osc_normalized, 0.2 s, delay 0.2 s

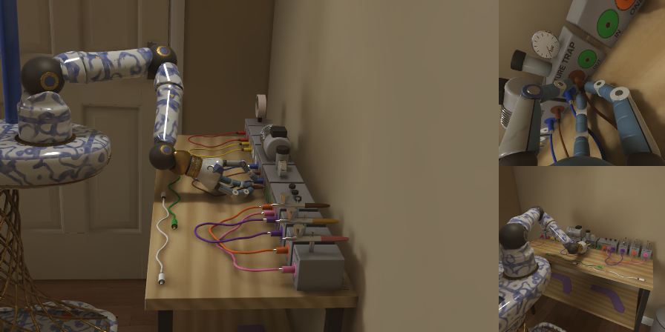R 629 -85 35, 95 1 -33, -33 1 -95, 19, tips 0 -25 146, 12 7 146, -12 6 145. Base. Camera 421 -1585 660, 13 93 -35, 99 -11 6

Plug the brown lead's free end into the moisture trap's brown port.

[0.000, 0.000, 0.000, 0.000, 0.000, 0.000, 0.63, 0.000, 0.006, -0.001, 0.009, 0.008, 0.004, -0.020, 0.012, -0.002, 0.000, 0.000, 0.000]
